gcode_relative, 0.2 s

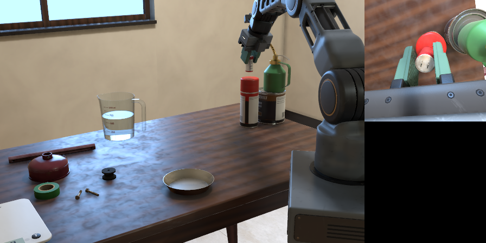R 335 -614 247, 29 -37 -88, -79 -61 -1, 25. Camera 182 981 521, 23 -93 -30, -97 -23 -2

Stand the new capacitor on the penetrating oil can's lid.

G91 G1 X0.0 Y-2.5 Z-7.4 A0.0 B0.0 C0.0 S0.0
